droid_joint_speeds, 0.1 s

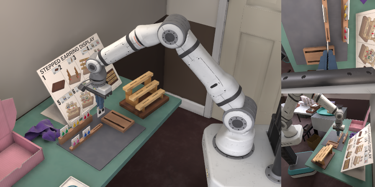R joints 18 37 90 0 52 -73, 619 -185 127, 0 0 -100, 82 -57 0, 2. Torso joints 482. Base. Camera 387 1021 1111, 4 -80 -60, -100 -4 -1

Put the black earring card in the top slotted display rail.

[0.30, -0.28, 0.08, -0.03, 0.22, -0.20, 1.00, 0.000, 0.000, 0.000, 0.00]
